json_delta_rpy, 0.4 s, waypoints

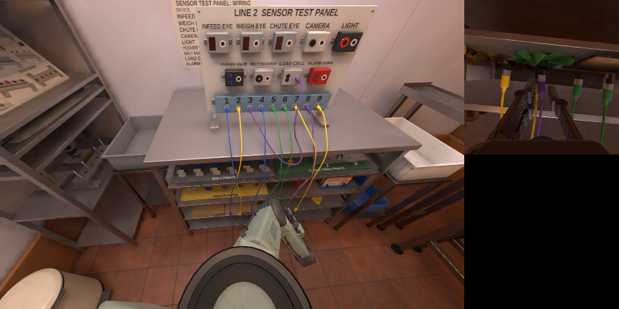R 693 -234 408, 93 23 -28, -26 96 -10, 23. Base. Head 10 45. Camera 236 14 1313, 70 12 -71, 17 -99 0

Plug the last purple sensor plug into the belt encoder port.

{"arm": {"position": {"x": 4.1, "y": -0.3, "z": -2.0}, "rotation": {"roll": 0.0, "pitch": 0.0, "yaw": -0.5}, "grip": 0.00}, "head": {"pan": -0.1, "tilt": -0.1}}
